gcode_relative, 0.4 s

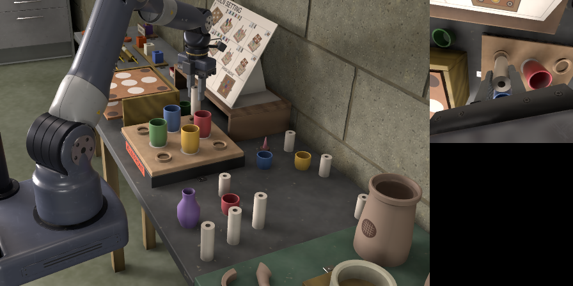R 536 243 140, -1 0 -100, 30 -96 0, 28. Base. Camera -187 -949 760, 48 72 -49, 84 -54 3

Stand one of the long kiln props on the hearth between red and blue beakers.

G91 G1 X-0.6 Y-0.1 Z-23.6 A0.0 B0.0 C0.0 S24.2
